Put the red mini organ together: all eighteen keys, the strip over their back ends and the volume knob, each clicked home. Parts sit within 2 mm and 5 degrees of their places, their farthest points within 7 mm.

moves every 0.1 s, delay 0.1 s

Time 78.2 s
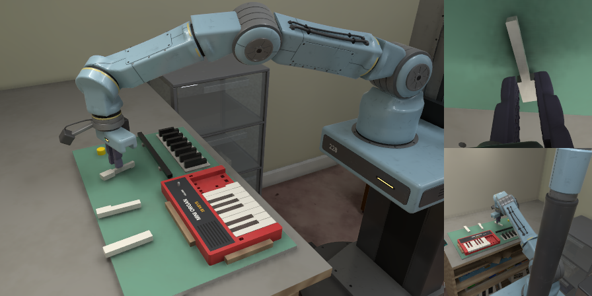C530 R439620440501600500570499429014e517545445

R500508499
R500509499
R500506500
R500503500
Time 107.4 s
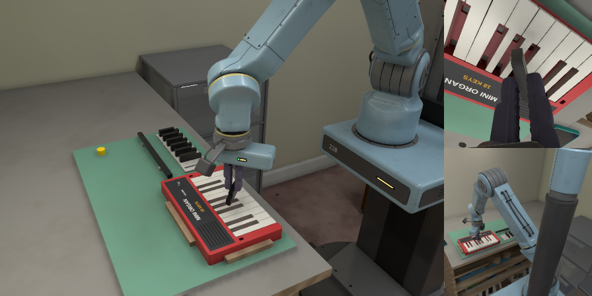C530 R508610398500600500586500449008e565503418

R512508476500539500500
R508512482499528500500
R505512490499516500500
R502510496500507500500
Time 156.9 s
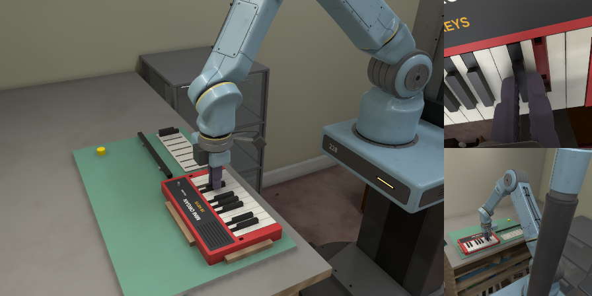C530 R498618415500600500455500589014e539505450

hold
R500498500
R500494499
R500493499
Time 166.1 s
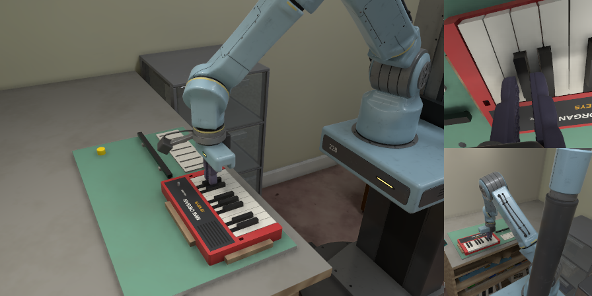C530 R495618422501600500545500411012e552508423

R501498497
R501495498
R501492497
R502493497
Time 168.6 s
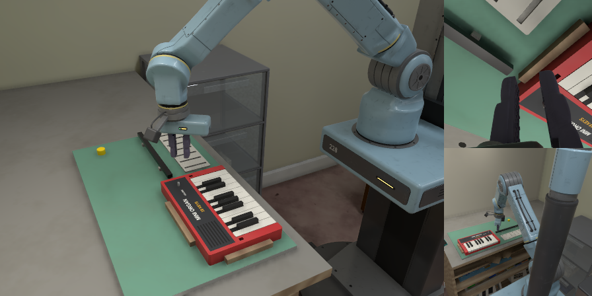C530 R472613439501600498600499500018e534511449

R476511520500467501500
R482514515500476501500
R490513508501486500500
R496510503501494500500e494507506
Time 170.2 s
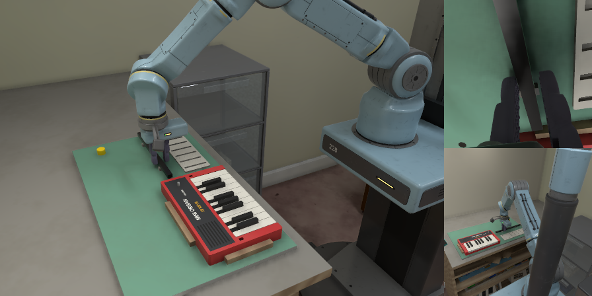C530 R462624447501600499589500545018e525521457

R501500500499500500482
R500500500
hold
hold
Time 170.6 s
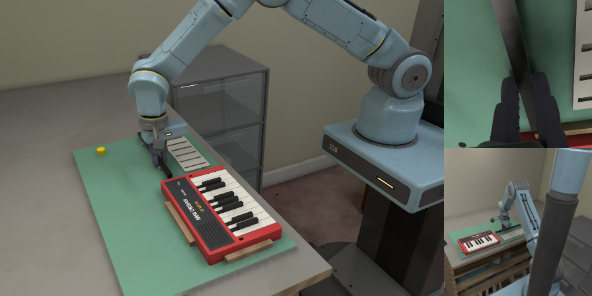C530 R463624447501600499589500545012e525521457

hold
hold
R500496500
R500492500
R502487499
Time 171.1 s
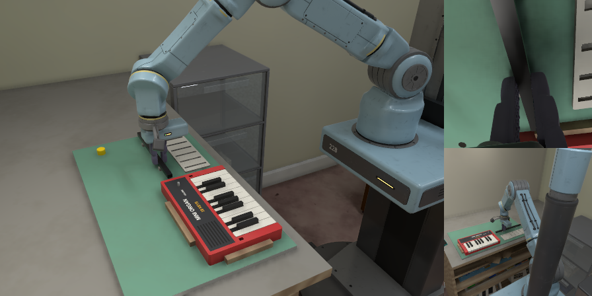C530 R463623447501600499589500545011e526520457

R504483495
R510481486
R516483476
R523490466
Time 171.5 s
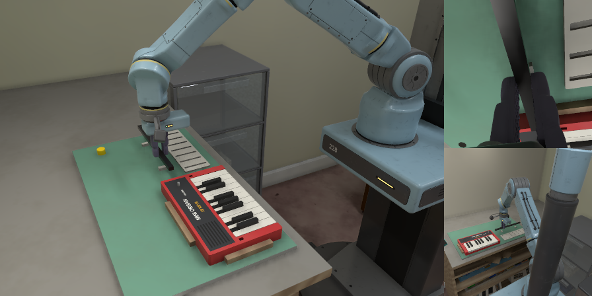C530 R466616443501600499589500545011e531514454

R528497460
R530500457
R529500457
R529500458
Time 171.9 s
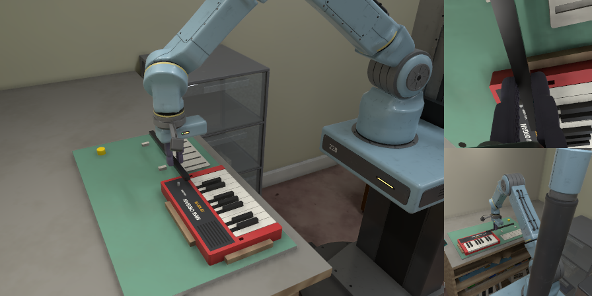C530 R477614426501600499589500545011e538509443

R529500458
R529500458
R528500459
R527500461
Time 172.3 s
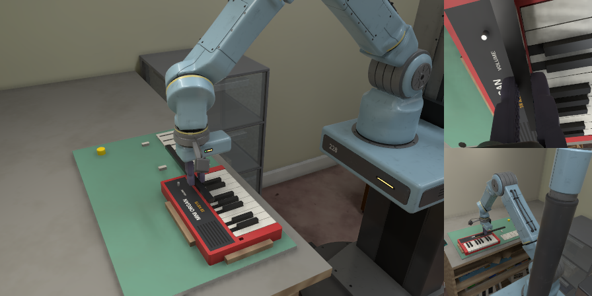C530 R490614407501600499589500545011e546508432

R525500464e514500482
R520501470e510501486
R515502479
R508505488
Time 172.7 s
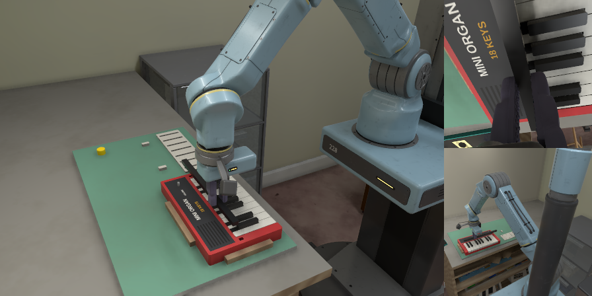C530 R500614393501600499589500545011e551508426

R503508495
R500506499
hold
hold
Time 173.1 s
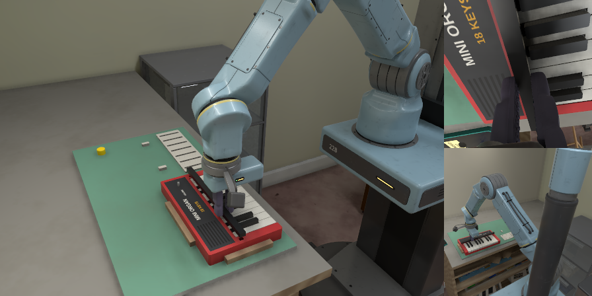C530 R501617391501600499589500545011e551509424

hold
R500501500
R500502500
R500504500
R500504500
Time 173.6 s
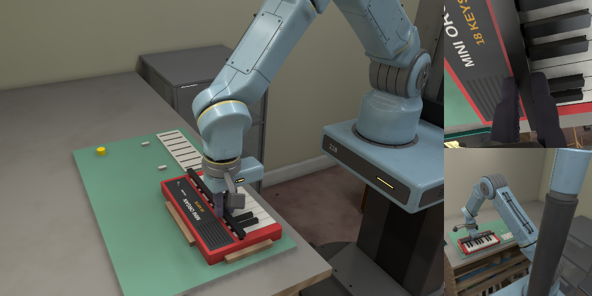C530 R501618391501600499589500545011e550509424

R500504500
R500504500
hold
hold
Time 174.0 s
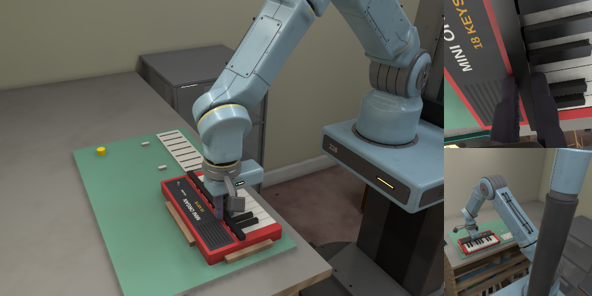C530 R501619391501600499589500545011e550510424

hold
hold
R500500500500500500510
R500500500500500500507
hold
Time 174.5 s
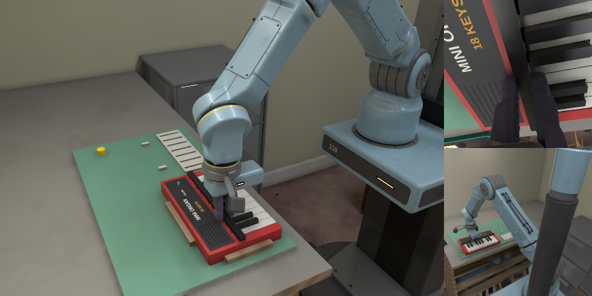C530 R501619391501600499589500545017e550510424

hold
R500498500
R499495500
R499494500
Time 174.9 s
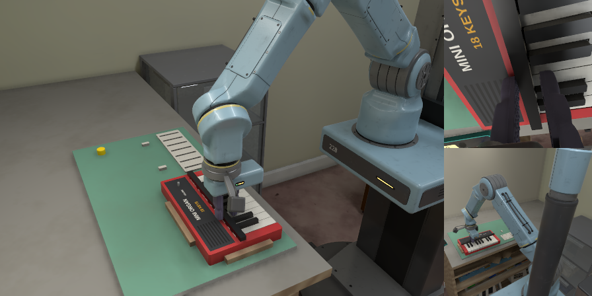C530 R501618391501600499589500545018e550510424

R500494500
R501494500
R501494500
R503497502501501499500
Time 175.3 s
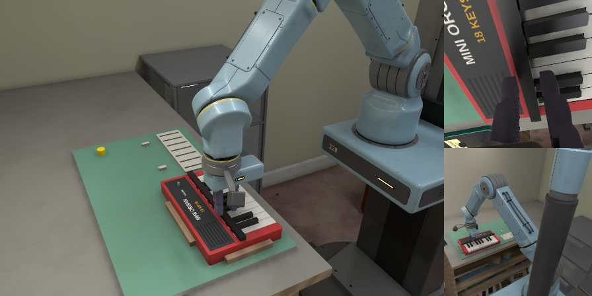C530 R501616391501600499589500545018e551508425

R507500505502501498500
R508503504502500497500
R504506502
R500509500
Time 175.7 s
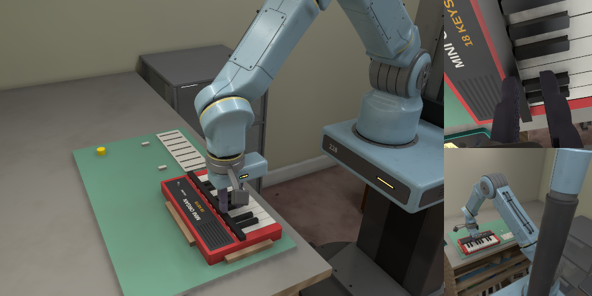C530 R504617392504600501589496545018e551509424

R499508500
R500507500
R500510499
R500511499
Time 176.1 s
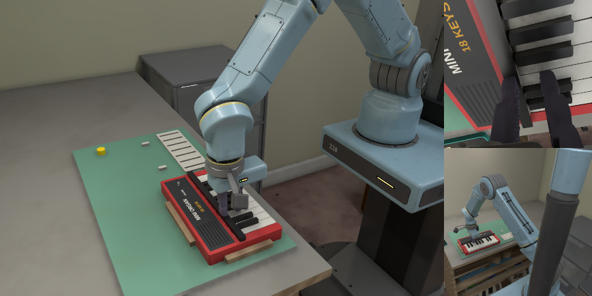C530 R504618392504600501589496545018e551509424

hold
hold
R500502499501500499508
R499493500
R495486504500498500500
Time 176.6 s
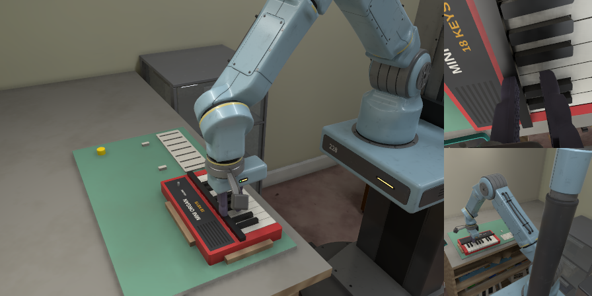C530 R503617392504600502589495545024e551509424

R489484511499495501500
R477491519499490502500
R467496527500486503500
R461499534500483504500
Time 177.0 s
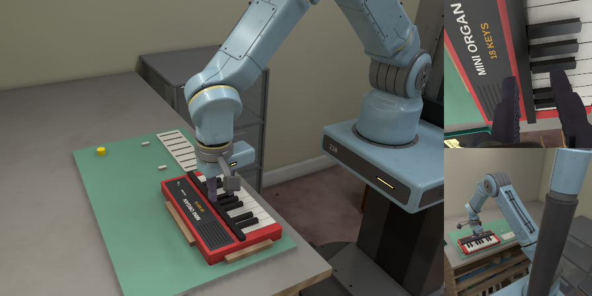C530 R494612400501600501582499557026e548507430

R459500536500482504500
R457500536500482504500
R456500537500482504500
R457500537500481504500e477510531
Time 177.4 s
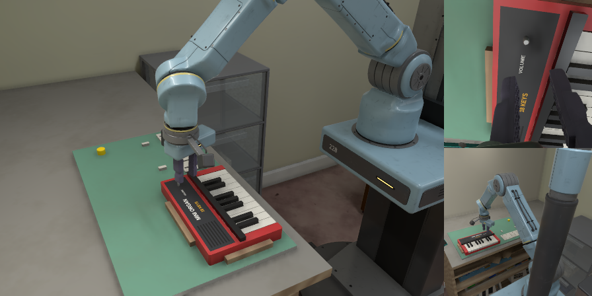C530 R476612416495600500564503577026e538510442

R458500537501481505500e478512530
R458500536501482505500e480513528
R458500536502482504500e480516527
R457500537502482504500
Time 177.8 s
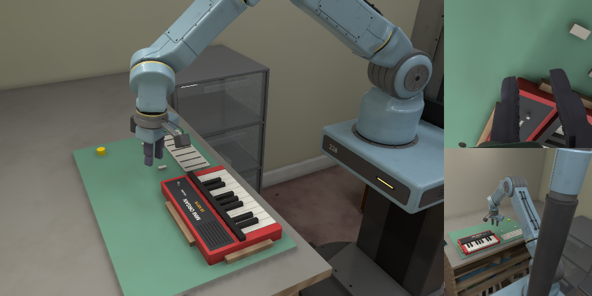C530 R457612432488599499539505592026e529517454

R457500536502482505500
R457499536502481505500
R458501535502482505500
R460505534503483505500
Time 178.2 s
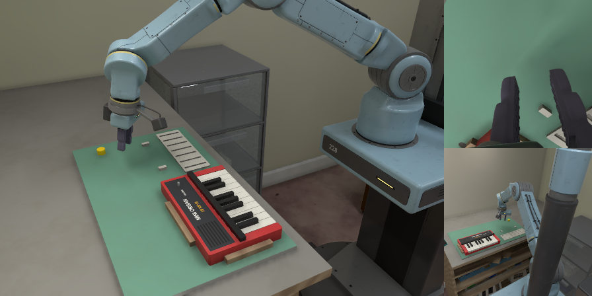C530 R439612448482598498513505599026e520527466

R463510531503484504500
R470514525502487503500
R478515518501491503500
R488513510501495502500
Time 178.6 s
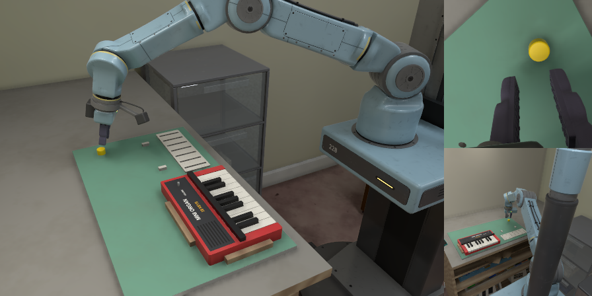C530 R426618459478597497493502600026e514541472

R495510504501498501500
R498505500
hold
hold
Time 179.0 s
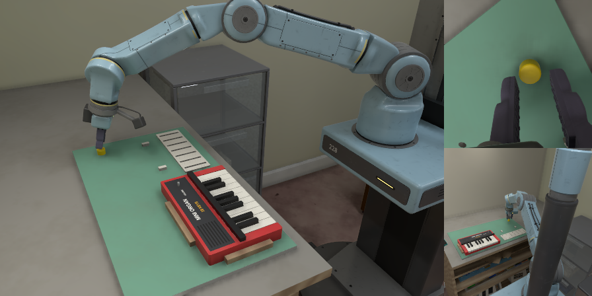C530 R424620460477597497491501600026e513543473

hold
R500505500
R500509500
R500511500
R500510500
R500507501
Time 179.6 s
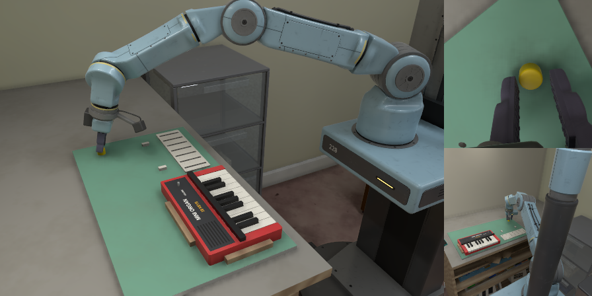C530 R424624460477597497491501600026e512546473

R499503501500500501500
hold
hold
hold
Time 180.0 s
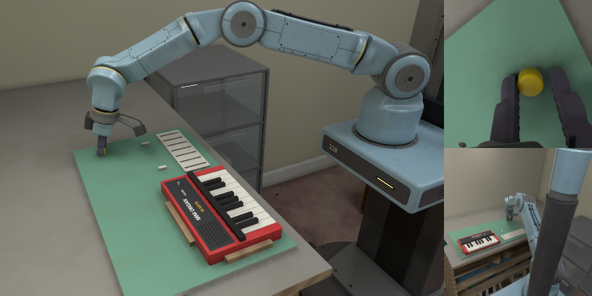C530 R424625461476597497491501600026e512546473

R500500500500500500474
hold
hold
hold
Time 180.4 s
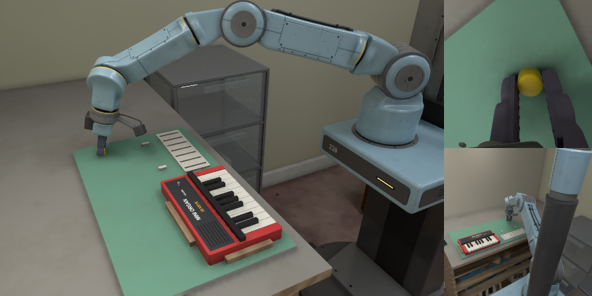C530 R424625461476597497491501600020e512546473

hold
hold
R500496500
R501491500
R502486499
